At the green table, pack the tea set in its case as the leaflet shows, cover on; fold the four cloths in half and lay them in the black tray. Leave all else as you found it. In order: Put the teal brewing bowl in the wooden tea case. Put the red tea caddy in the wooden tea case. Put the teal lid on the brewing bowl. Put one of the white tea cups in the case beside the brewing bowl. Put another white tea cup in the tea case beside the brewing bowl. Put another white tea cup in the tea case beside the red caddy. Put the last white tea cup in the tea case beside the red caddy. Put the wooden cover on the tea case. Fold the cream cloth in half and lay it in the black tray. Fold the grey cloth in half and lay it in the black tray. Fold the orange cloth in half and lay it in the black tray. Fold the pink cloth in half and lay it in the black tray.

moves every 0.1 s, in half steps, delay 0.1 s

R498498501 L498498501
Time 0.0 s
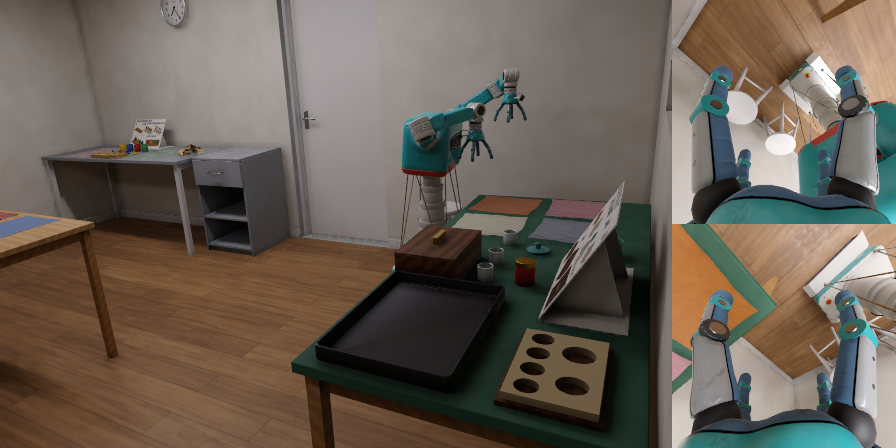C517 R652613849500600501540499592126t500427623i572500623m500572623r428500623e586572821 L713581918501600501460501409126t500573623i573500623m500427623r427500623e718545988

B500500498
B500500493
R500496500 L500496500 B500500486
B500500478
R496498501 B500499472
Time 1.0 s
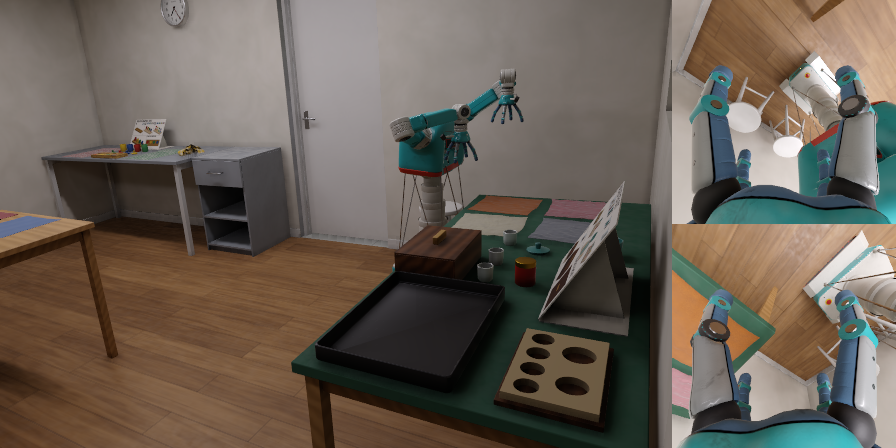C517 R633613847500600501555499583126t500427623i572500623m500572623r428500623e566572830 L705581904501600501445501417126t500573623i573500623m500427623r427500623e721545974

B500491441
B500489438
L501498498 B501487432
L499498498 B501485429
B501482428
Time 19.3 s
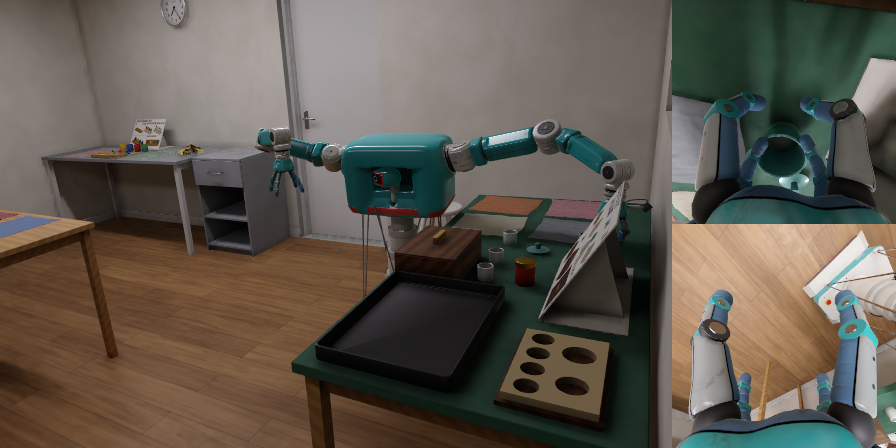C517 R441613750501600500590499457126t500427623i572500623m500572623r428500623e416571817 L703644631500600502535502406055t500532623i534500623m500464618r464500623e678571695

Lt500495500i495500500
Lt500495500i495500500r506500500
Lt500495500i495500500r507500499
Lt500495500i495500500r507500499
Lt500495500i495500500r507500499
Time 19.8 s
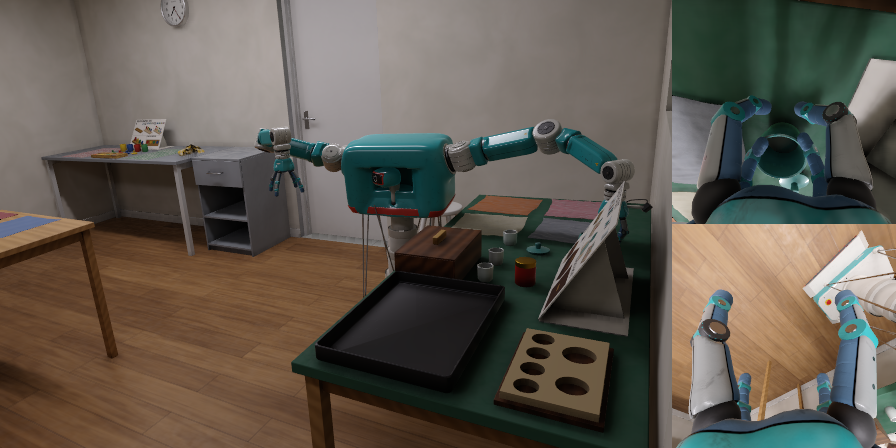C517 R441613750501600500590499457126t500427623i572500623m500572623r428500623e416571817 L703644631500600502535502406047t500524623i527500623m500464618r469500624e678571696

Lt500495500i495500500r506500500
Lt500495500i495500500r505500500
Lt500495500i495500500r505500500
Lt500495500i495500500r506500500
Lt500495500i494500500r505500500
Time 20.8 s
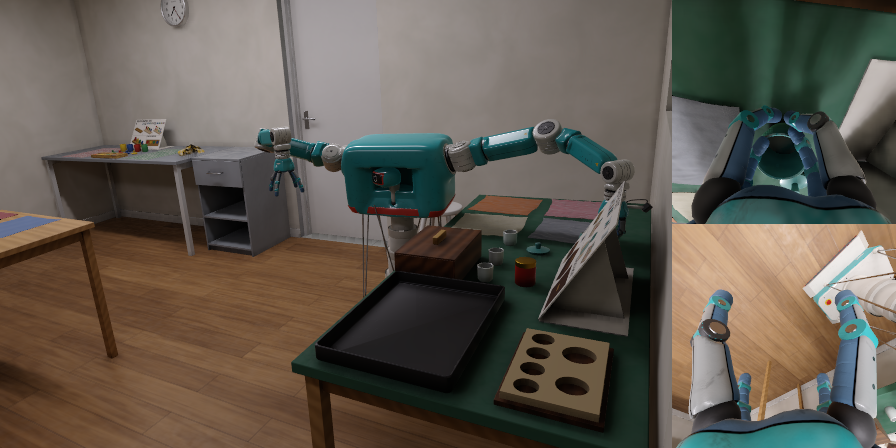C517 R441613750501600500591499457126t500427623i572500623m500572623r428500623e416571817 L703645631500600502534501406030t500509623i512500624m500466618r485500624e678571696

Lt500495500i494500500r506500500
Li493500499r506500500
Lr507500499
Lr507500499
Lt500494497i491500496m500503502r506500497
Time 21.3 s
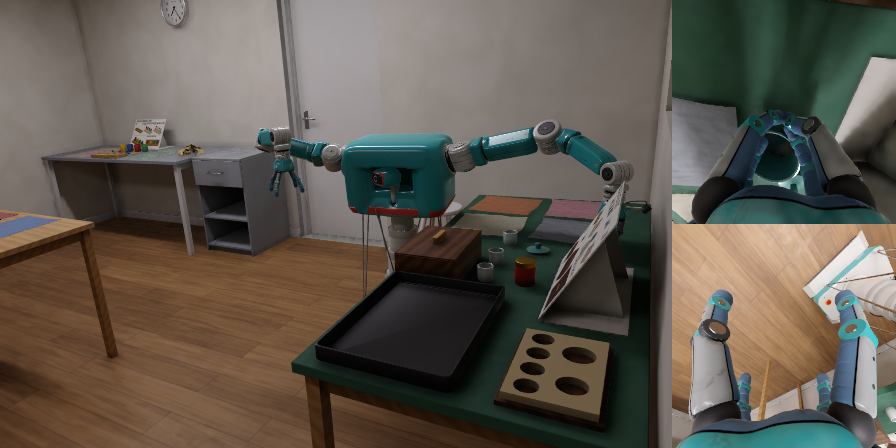C517 R441613750501600500591499457126t500427623i572500623m500572623r428500623e416571817 L702647630500600501534501406032t500506625i508500625m500460622r491500625e678571695

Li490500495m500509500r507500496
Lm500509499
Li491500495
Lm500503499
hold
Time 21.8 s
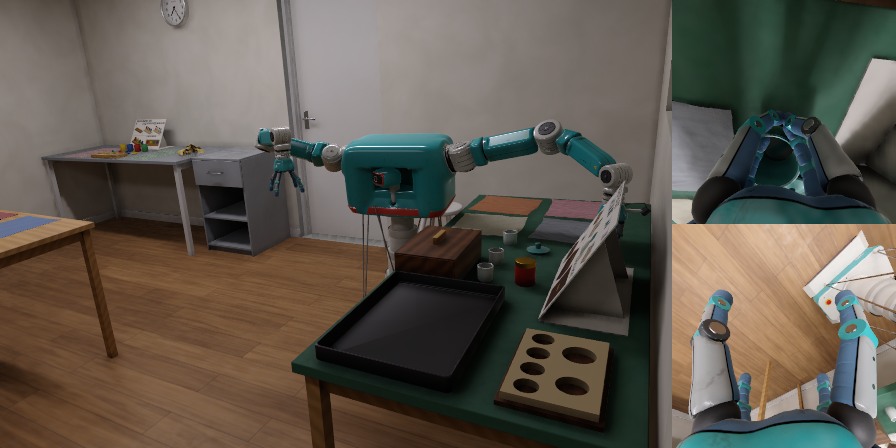C517 R441613750501600500590499457126t500427623i572500623m500572623r428500623e416571817 L702647630500600500535500406026t500505624i507500625m500466622r492500624e679571696

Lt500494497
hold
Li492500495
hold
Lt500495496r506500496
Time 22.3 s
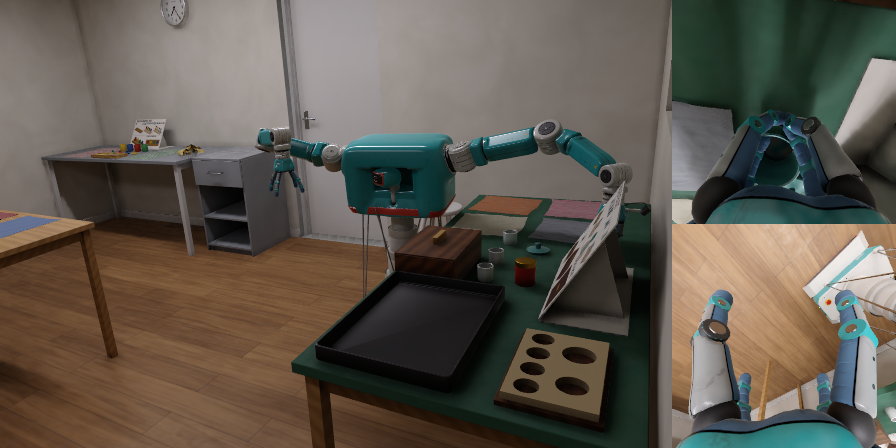C517 R441613750501600500590499457126t500427623i572500623m500572623r428500623e416571817 L702647630500600500535500406025t500505624i507500625m500467622r492500624e679571696

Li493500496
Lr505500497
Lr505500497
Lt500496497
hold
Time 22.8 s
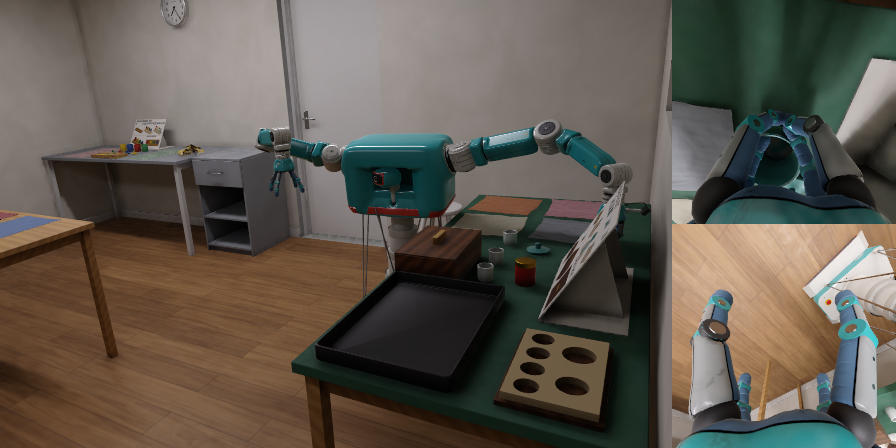C517 R441613750501600500590499457126t500427623i572500623m500572623r428500623e416571817 L702647630500600500535500406025t500505623i508500624m500467622r492500623e679571696

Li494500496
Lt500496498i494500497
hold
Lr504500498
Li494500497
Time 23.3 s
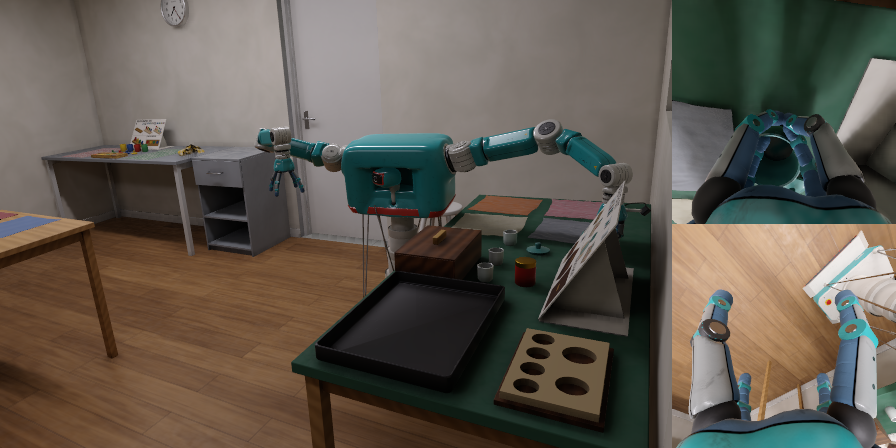C517 R441613750501600500590499457126t500427623i572500623m500572623r428500623e416571817 L702647630500600500535500406025t500506623i508500624m500467622r492500623e679571696

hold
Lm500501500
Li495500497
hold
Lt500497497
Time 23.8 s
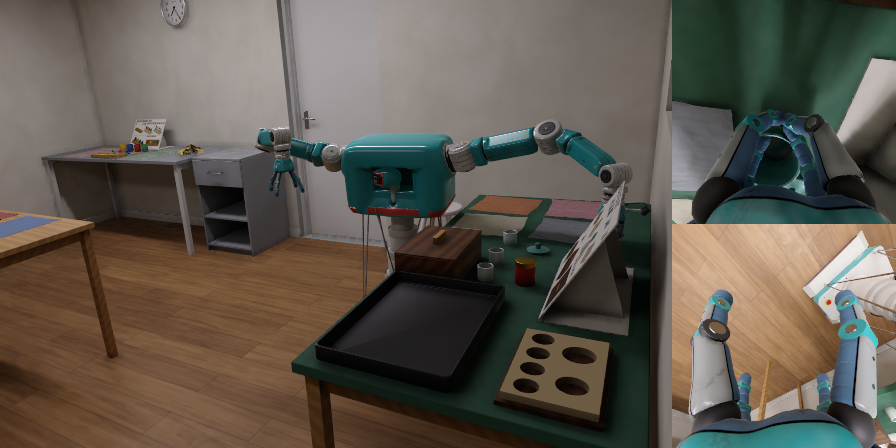C517 R441613750501600500590499457126t500427623i572500623m500572623r428500623e416571817 L702647630500600500535500406025t500505623i508500624m500467622r492500623e679571696

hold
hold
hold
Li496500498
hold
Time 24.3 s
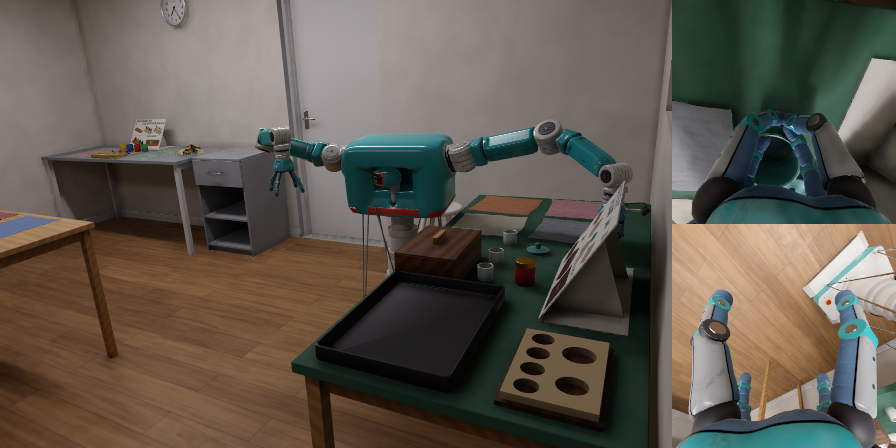C517 R441613750501600500590499457126t500427623i572500623m500572623r428500623e416571817 L702647630500600500535500406026t500506622i508500623m500467622r492500623e679571696

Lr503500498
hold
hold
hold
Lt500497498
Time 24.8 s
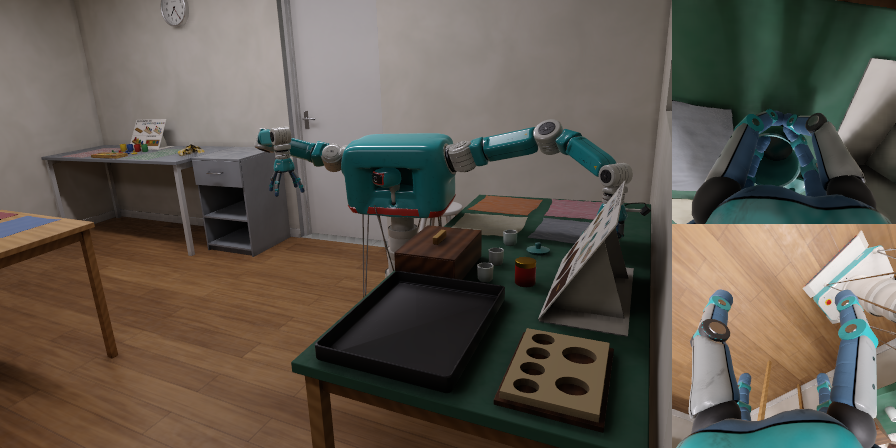C517 R441613750501600500590499457126t500427623i572500623m500572623r428500623e416571817 L702647630500600500535500406025t500506622i508500624m500467622r492500623e679571696

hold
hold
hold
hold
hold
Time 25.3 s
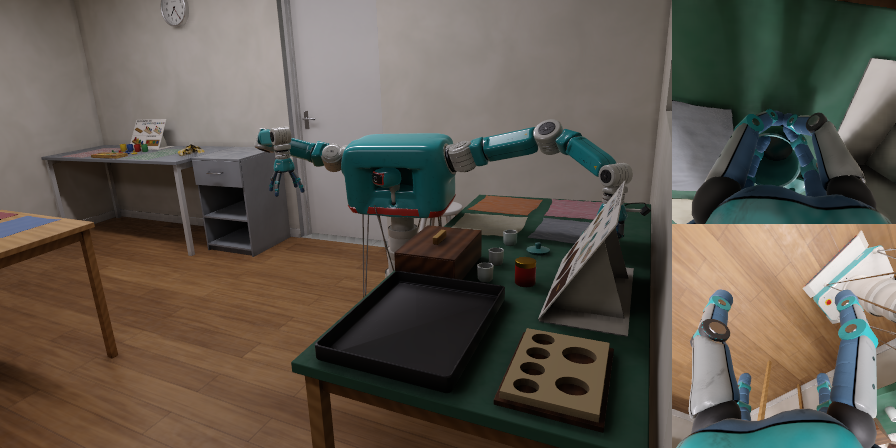C517 R441613750501600500590499457126t500427623i572500623m500572623r428500623e416571817 L702647630500600500535500406026t500506622i508500624m500467622r492500623e679571696

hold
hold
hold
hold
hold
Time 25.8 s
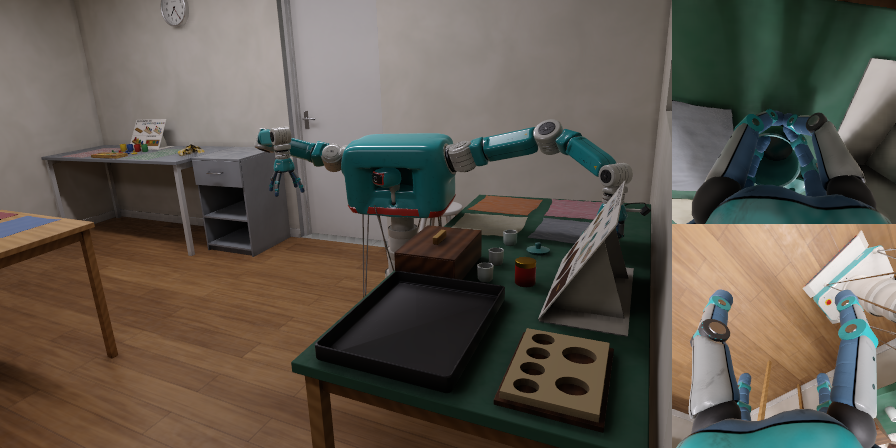C517 R441613750501600500590499457126t500427623i572500623m500572623r428500623e416571817 L702647630500600500535500406026t500506622i508500624m500467622r492500623e679571696

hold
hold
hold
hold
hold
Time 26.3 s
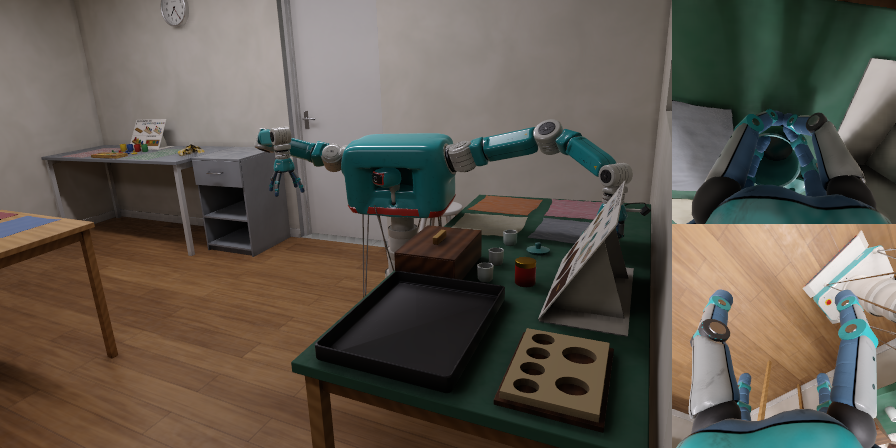C517 R441613750501600500590499457126t500427623i572500623m500572623r428500623e416571817 L702647630500600500535500406026t500506622i508500624m500467622r492500623e679571696

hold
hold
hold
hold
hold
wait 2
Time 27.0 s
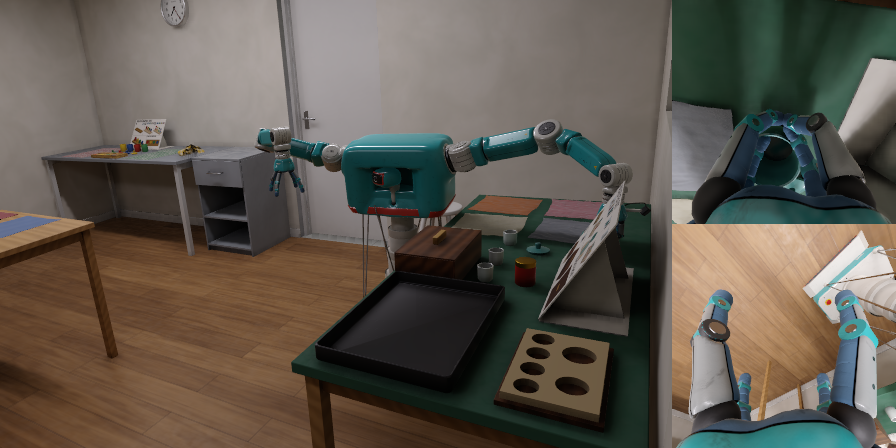C517 R441613750501600500590499457126t500427623i572500623m500572623r428500623e416571817 L702647630500600500535500406026t500506622i508500624m500467622r492500623e679571696

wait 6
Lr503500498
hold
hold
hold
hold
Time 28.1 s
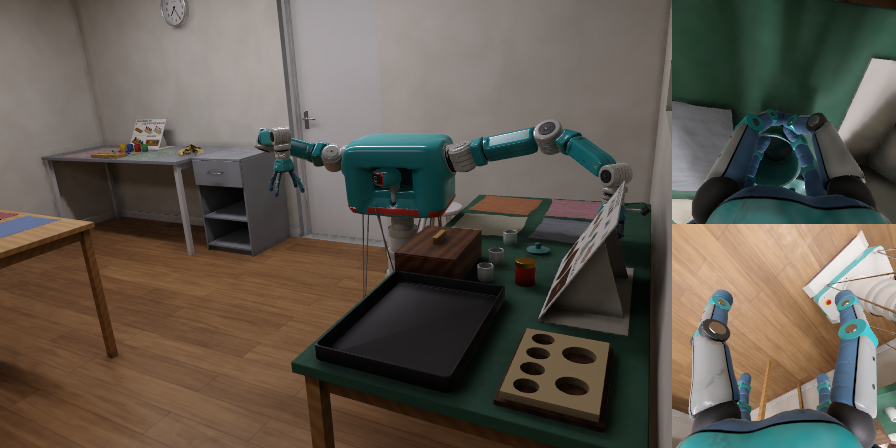C517 R441613750501600500590499457126t500427623i572500623m500572623r428500623e416571817 L702647630500600500535500406025t500506622i508500624m500467622r492500622e679571696

L499496502
L498494501t500503500i502500500r497500500
L493494502t500519502i518500502m500498500r483500502
L493494502t500529501i532500501m500496501r470500502
L493492502t500530500i531500500m500495501r471500501
L493492502i520500499m500496501r481500500
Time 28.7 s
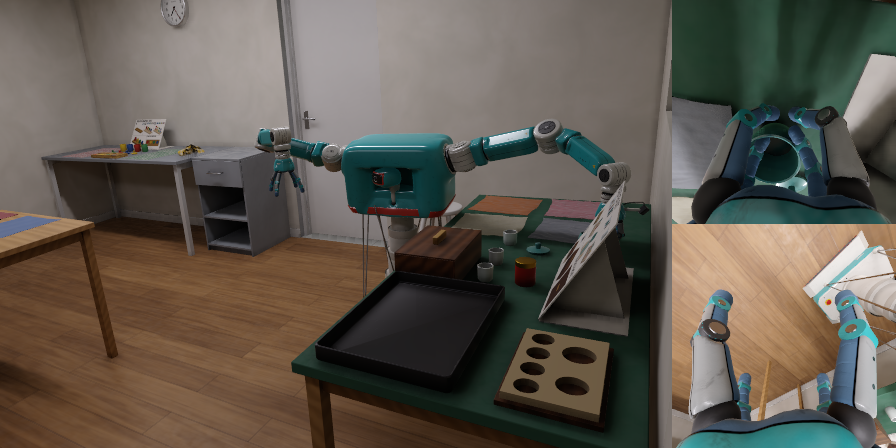C517 R441613750501600500590499457126t500427623i572500623m500572623r428500623e416571817 L701646631500600500535500406043t500522623i521500625m500466622r478500624e679571697

L493492504t500508500m500497501r492500499
L493494504t500501500i502500499
L491494504m500498500r500500499
L491494502i499500499m500500499
L491494502t500499500r501500499
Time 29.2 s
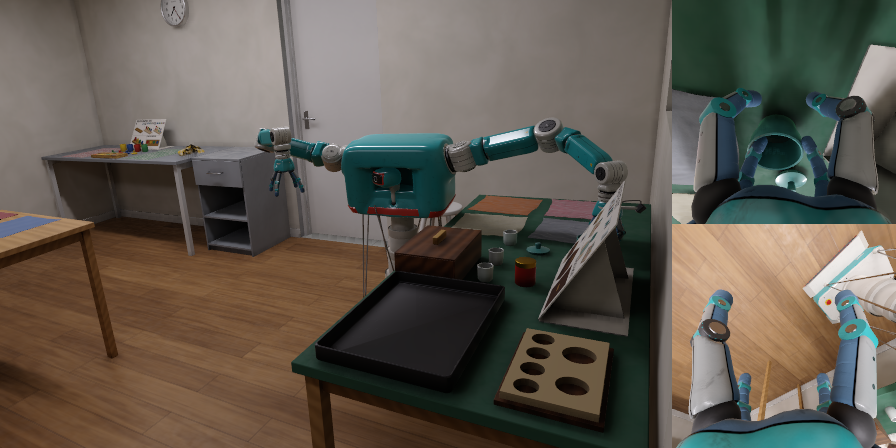C517 R441613750501600500590499457126t500427623i572500623m500572623r428500623e416571817 L699645631500600500535500406065t500540623i540500624m500461624r460500624e680570699

L491494504i499500500m500501500r501500500
L493494504
L493496502i499500500
L493496502t500499500
L495496503i499500500r501500500
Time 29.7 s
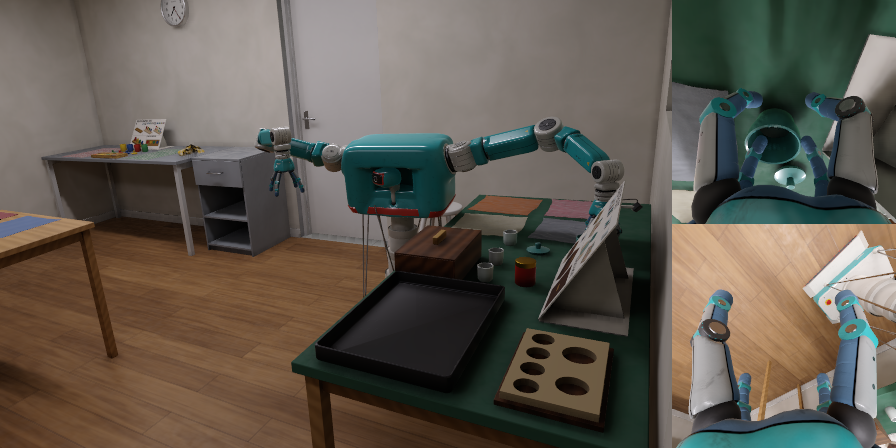C517 R441613750501600500590499457126t500427623i572500623m500572623r428500623e416571817 L696644632500600500535500406064t500539623i539500623m500462623r461500623e681569701

hold
hold
hold
L500492500t500509501i509500500m500491500r491500500
L500488500t500517501i517500500m500483500r483500500
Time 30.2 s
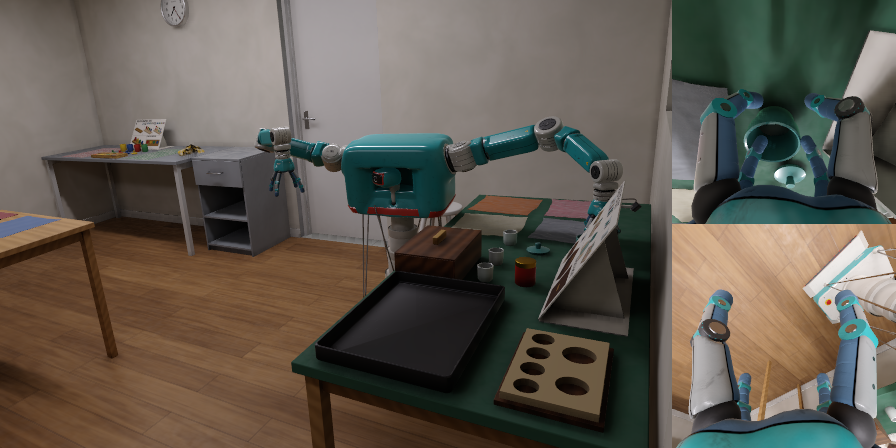C517 R441613750501600500590499457126t500427623i572500623m500572623r428500623e416571817 L696644632500600500535500406066t500540623i540500623m500461623r461500623e681569701

L500484500t500523500i523500500m500477500r477500500
L499480502
L499478502i510500499
L501480502
L499480504
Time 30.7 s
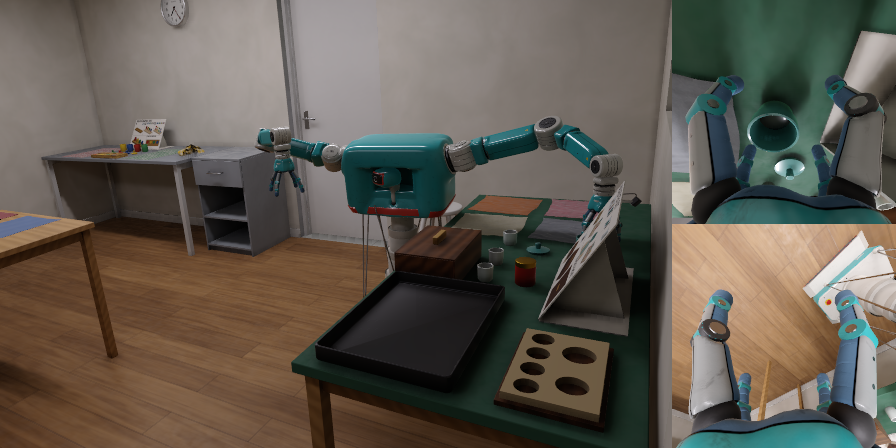C517 R441613750501600500590499457126t500427623i572500623m500572623r428500623e416571817 L696639632500600500535500406110t500562623i562500623m500439624r439500623e681569702

L494482507
L491484510
L491488512
L490492514
L488494515
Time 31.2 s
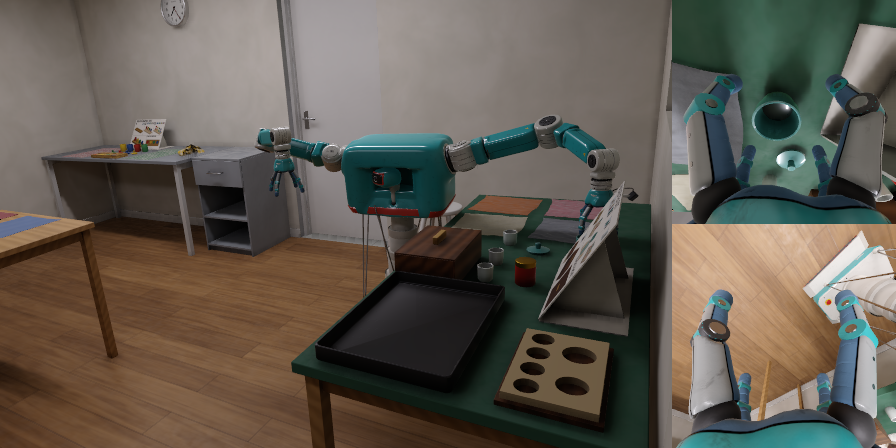C517 R441613750501600500590499457126t500427623i572500623m500572623r428500623e416571817 L694636635500600500535499406111t500563623i563500623m500438623r438500623e683568706

L488496515
L488498515
L490498514e507504514
L490498514e507506512
L489498512501502502500e505504512
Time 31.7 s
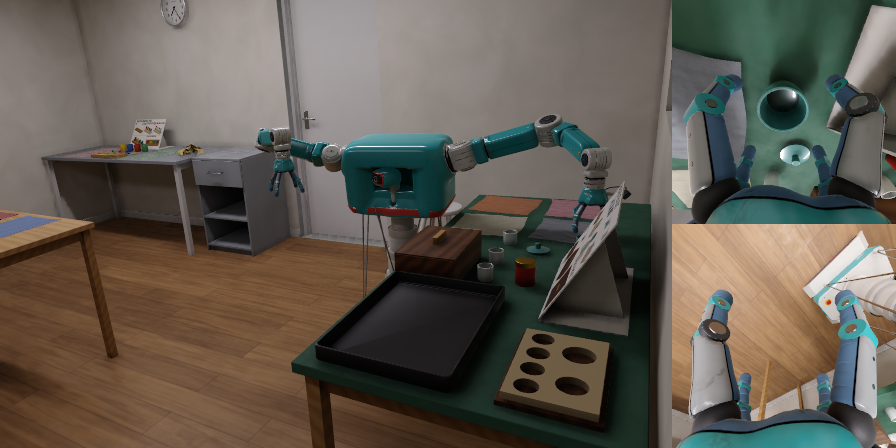C517 R441613750501600500590499457126t500427623i572500623m500572623r428500623e416571817 L691635638501600499535499406111t500563623i563500623m500438623r438500623e684568710

L493498511
L497498505500500500500
hold
hold
L502504501
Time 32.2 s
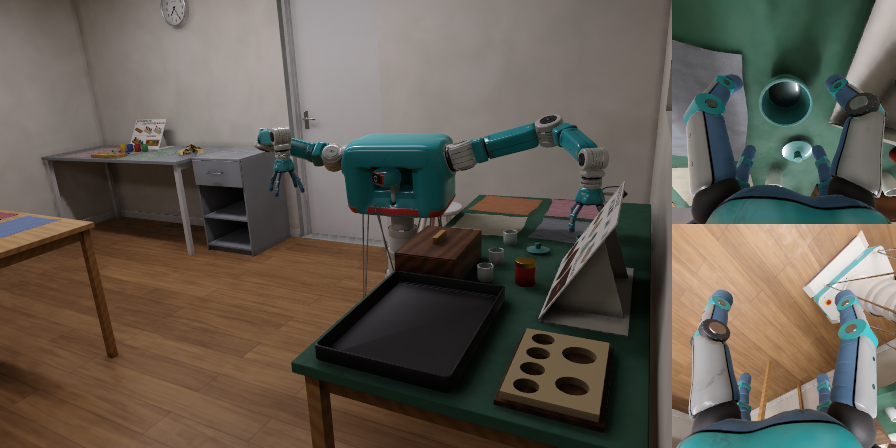C517 R441613750501600500590499457126t500427623i572500623m500572623r428500623e416571817 L689635640500600500535500406111t500563623i563500623m500438623r438500623e685568712

L502512501
L500518500
L500522500
L500524500
L501524498
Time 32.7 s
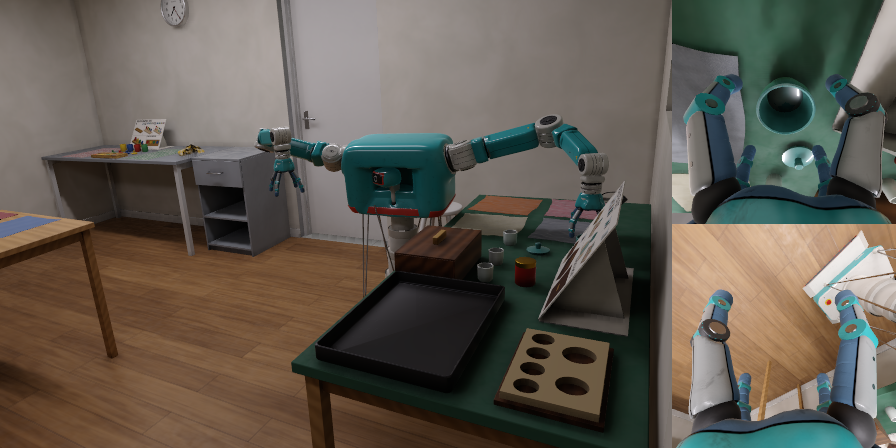C517 R441613750501600500590499457126t500427623i572500623m500572623r428500623e416571817 L689641640500600500534500406111t500563623i563500623m500438623r438500623e685568710

L501524498
L500524500
L502520501
L502512499
L500504500
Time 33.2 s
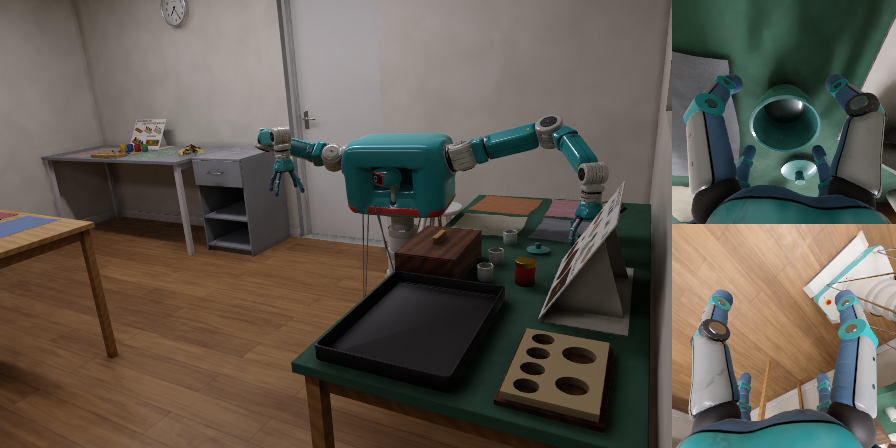C517 R441613750501600500590499457126t500427623i572500623m500572623r428500623e416571817 L690647639500600500534500406111t500563623i563500623m500438623r438500623e684569708

hold
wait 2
Lt500492500i495500500m500504500r504500500
hold
Li495500500m500504500r504500500
Lt500499500i495500500m500504500r504500500
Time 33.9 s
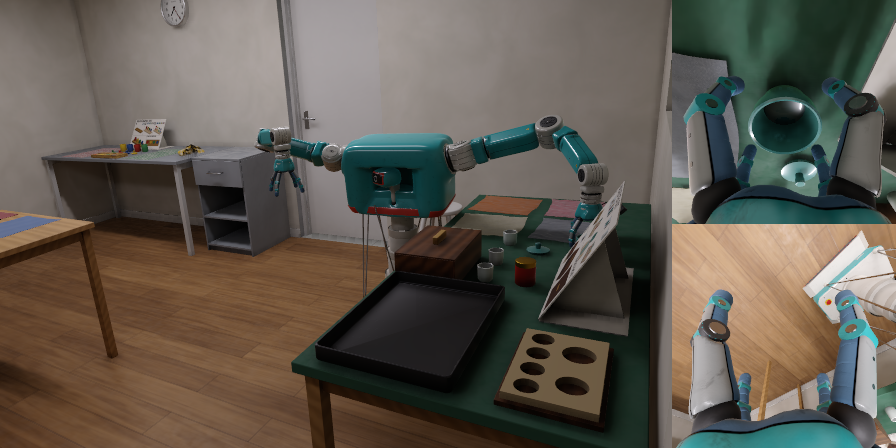C517 R441613750501600500590499457126t500427623i572500623m500572623r428500623e416571817 L689647639500600500534500406101t500555623i558500623m500441623r441500623e684569708

Li495500500m500504500r504500500
Lt500499500i495500500m500504500r505500500
Lt500498500i495500500m500504500r505500500
Lt500497500i495500500m500504500r505500500
Lt500497500i495500500m500504500r505500500
Lt500497500i495500500m500504500r505500500
Lt500497500i495500500m500505500r505500500
Lt500497500i495500500m500505500r505500500
Lt500497500i495500500m500505500r505500500
